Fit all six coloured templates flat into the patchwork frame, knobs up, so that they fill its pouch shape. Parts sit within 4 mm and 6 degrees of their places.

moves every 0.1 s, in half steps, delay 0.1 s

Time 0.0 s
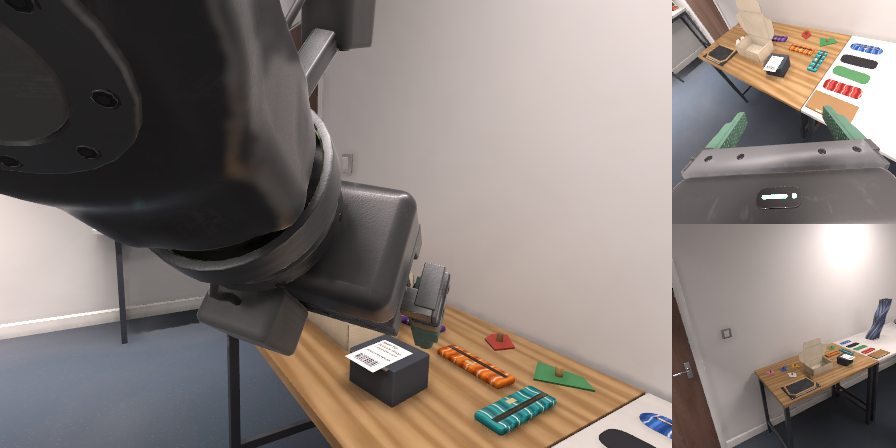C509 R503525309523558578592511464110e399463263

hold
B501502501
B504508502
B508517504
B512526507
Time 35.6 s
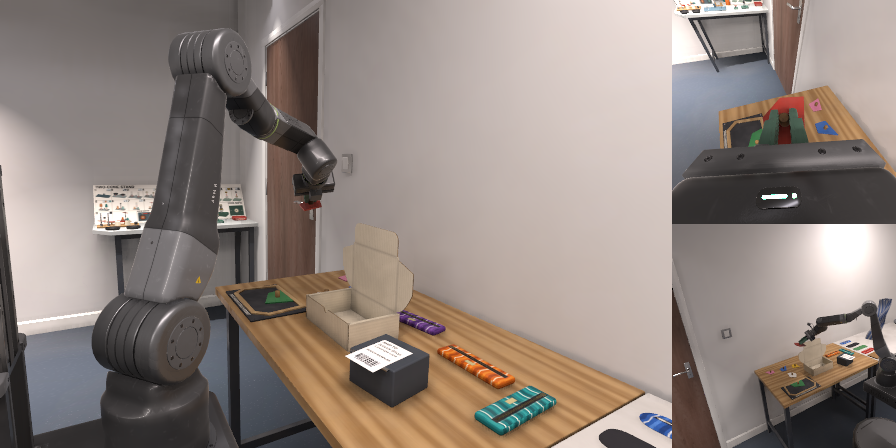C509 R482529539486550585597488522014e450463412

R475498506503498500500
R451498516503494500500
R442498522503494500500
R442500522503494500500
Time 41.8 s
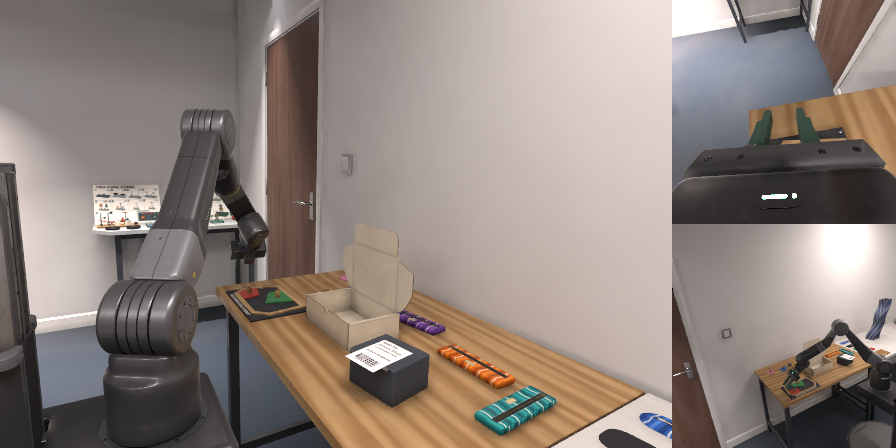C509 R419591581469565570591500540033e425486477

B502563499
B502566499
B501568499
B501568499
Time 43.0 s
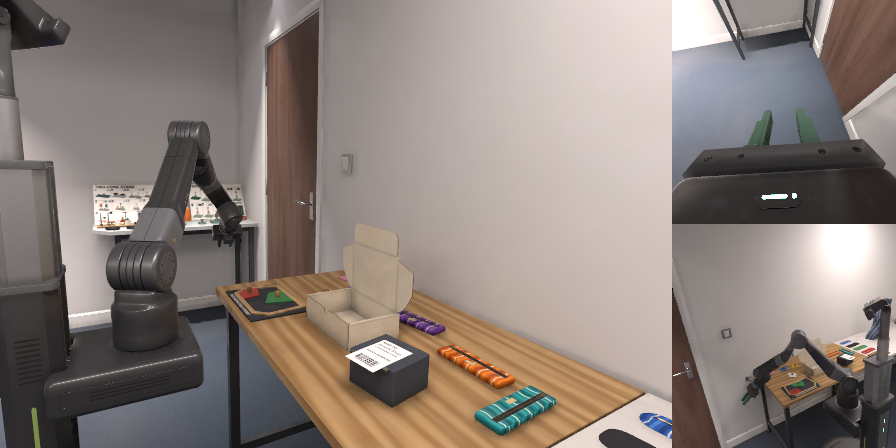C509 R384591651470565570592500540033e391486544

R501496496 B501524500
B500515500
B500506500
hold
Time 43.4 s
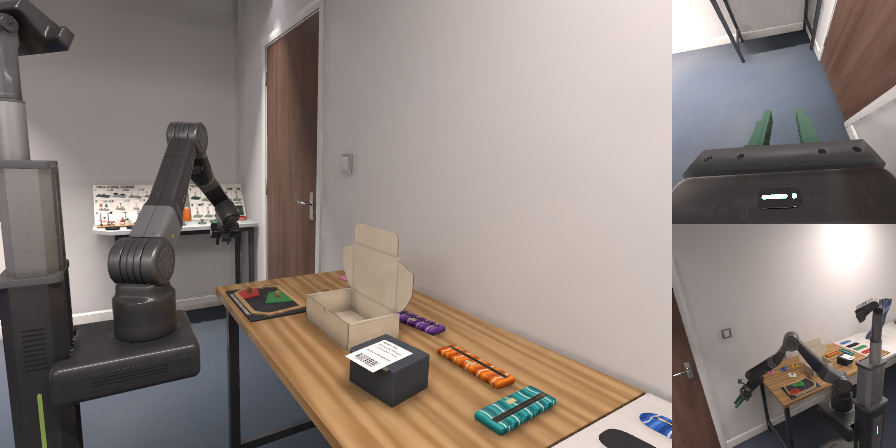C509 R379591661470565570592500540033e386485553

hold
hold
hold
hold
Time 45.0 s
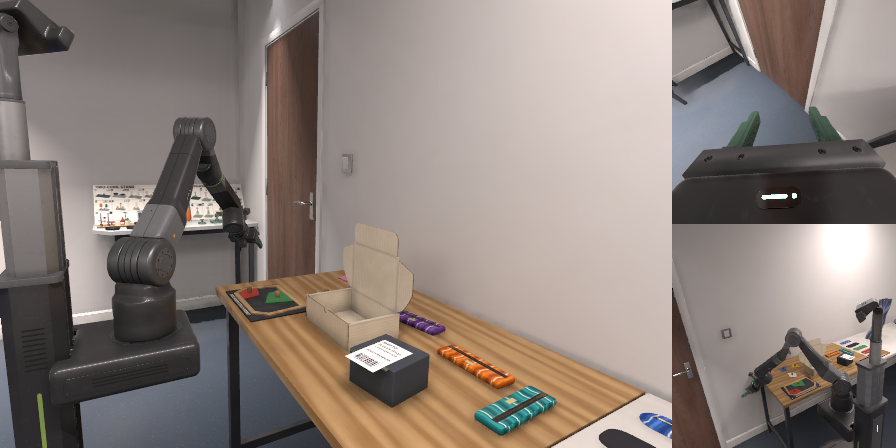C509 R420592651522557579597499474070e394482549

R607506465501554496500
R607504465501554496500
R606504463500554494500
R607504462500556497500
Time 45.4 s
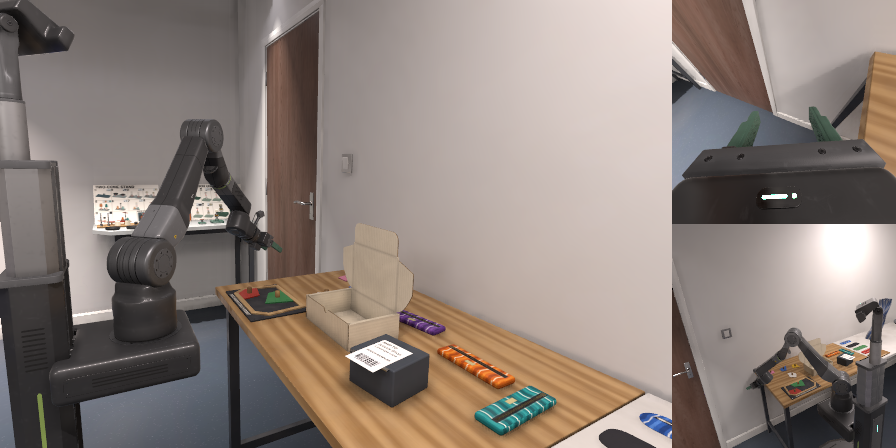C509 R444593643554555564578497437070e400485551

R604504462500556497500
R604504462499556499500
R603504461499556501500
R601506459500556503500
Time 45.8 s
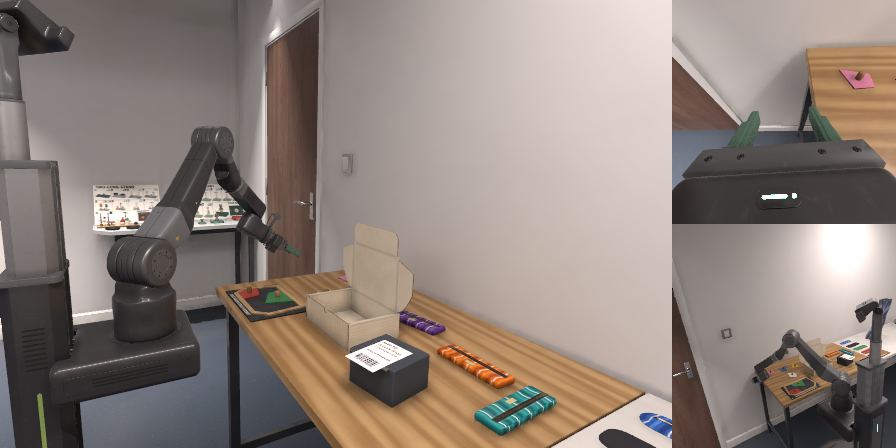C509 R464595636573556539549496413070e405488553

R599504459501558504500
R597504458501558507500
R594506458501556507500
R589506461503552508500
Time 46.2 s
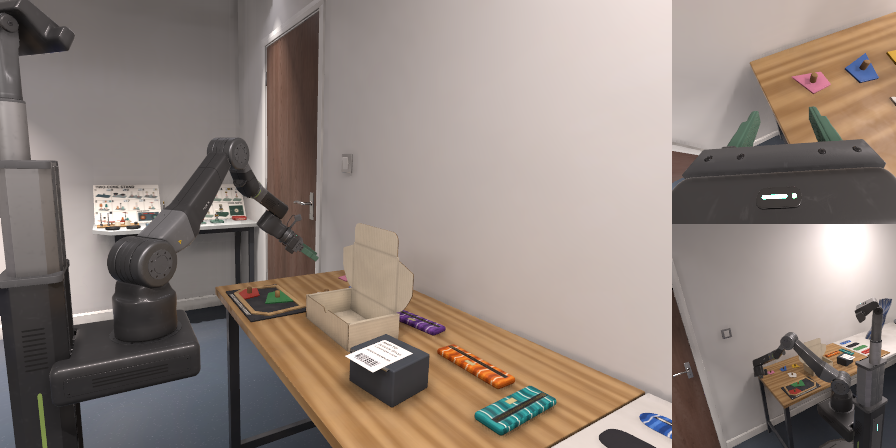C509 R486596627580559504507498400070e416496557

R579504465503546511500
R563502472504536510500
R548504480504528507500
R531502486503520506500
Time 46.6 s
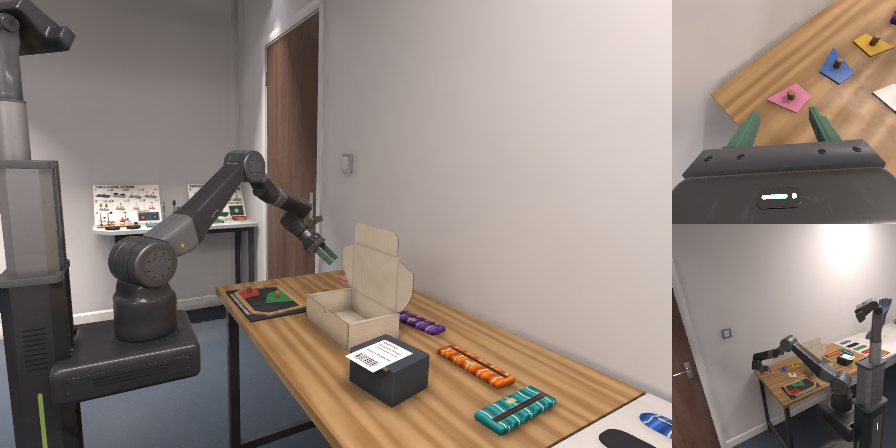C509 R502598620573566481475500403070e428506559

R518500490503512503500
R508498494
hold
hold
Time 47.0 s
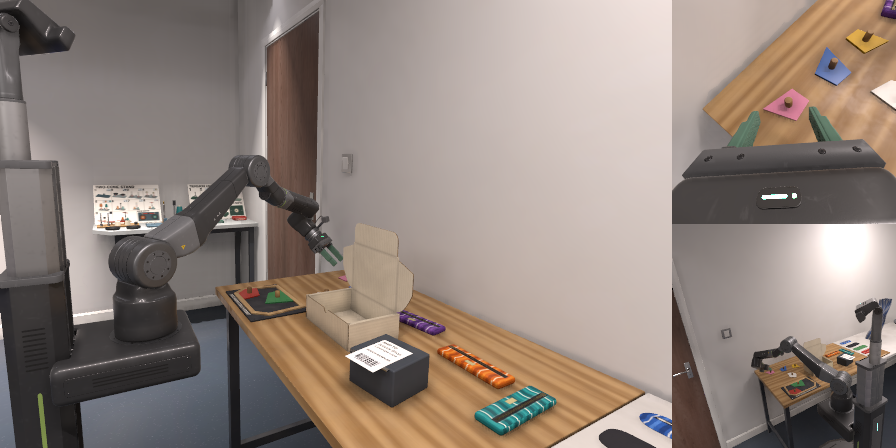C509 R506598619570567476468500405070e432509559

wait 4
R506502494500500500493
R514510489500500500476
R524522481
R531528477500500500463
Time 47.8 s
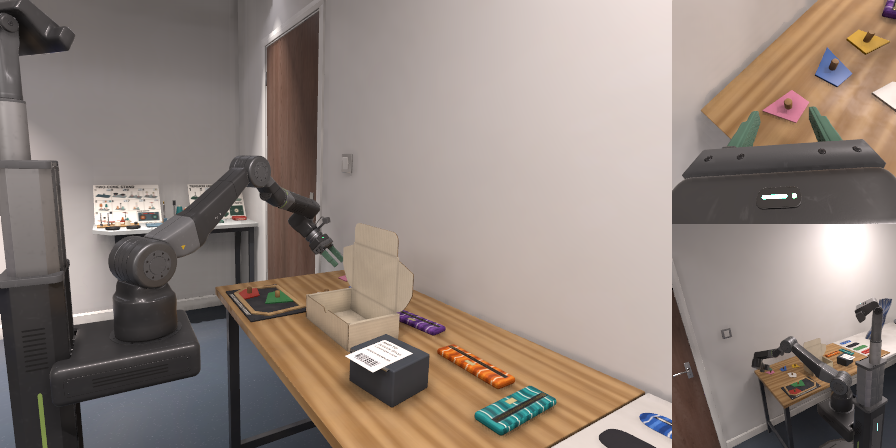C509 R508600617570567476468500405070e434511559

R532530478
R532530481
R524522487
R514510491
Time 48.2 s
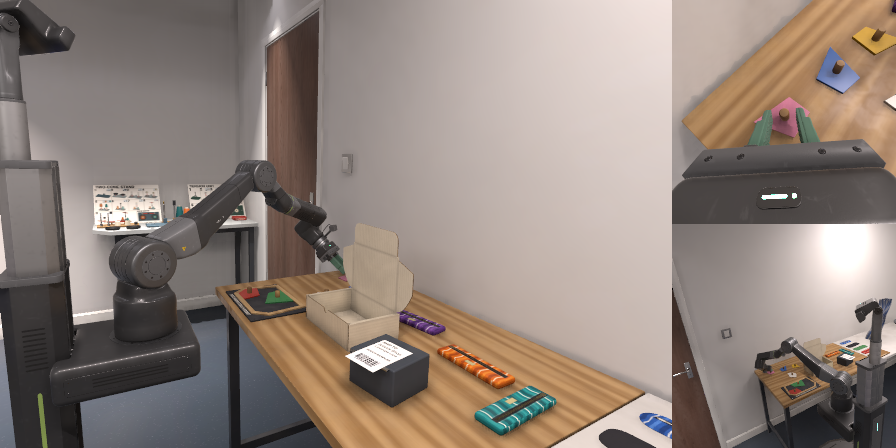C509 R515607613570567476468500405033e438514558

R506502494
hold
R499500499500500500466
hold
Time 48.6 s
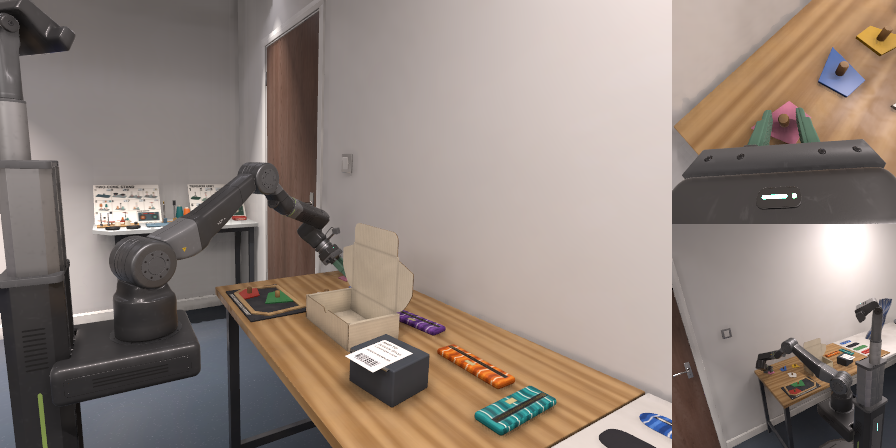C509 R517608613570567476468500405033e439515558

hold
hold
hold
hold
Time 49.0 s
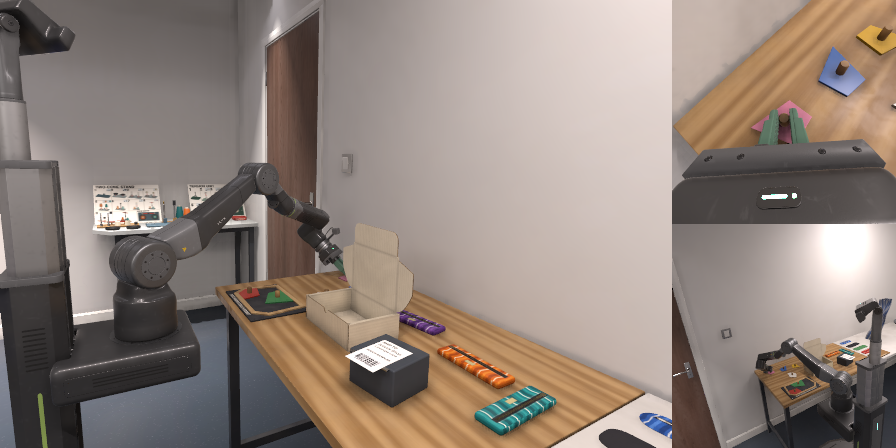C509 R517609613570567476468500405015e439515558

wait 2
R500484497
R499470496
R496458493499496501500
R491450486496490501500
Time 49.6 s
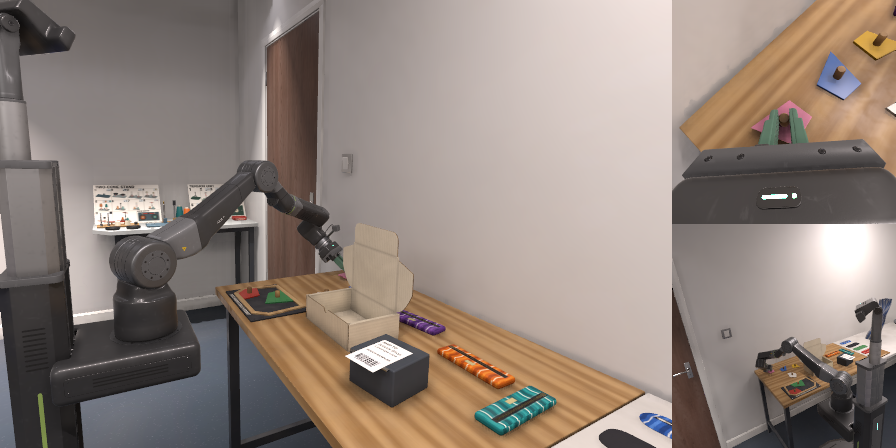C509 R516603612570567476469499405014e438511556

R487450473493482499500
R481458462490474499500
R473474451487464502500
R465490441484456502500
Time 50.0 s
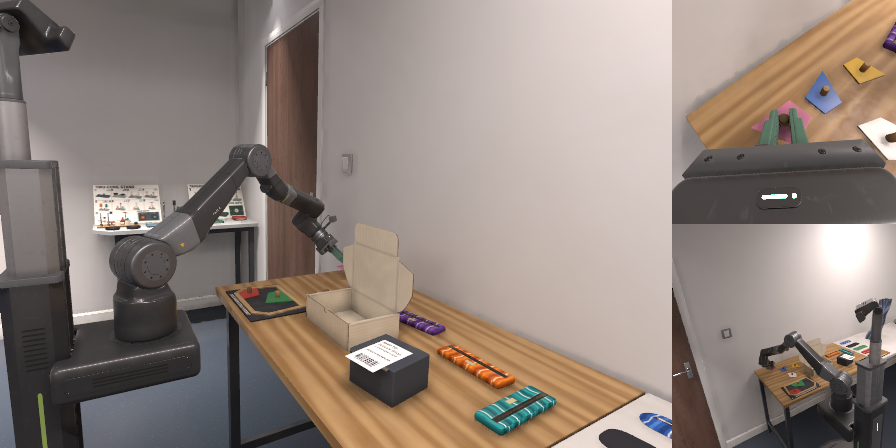C509 R513595606574566484485493401014e434501551

R460498433484450502500
R454498427486446503500
R452498423487446504500
R451500424489448506500
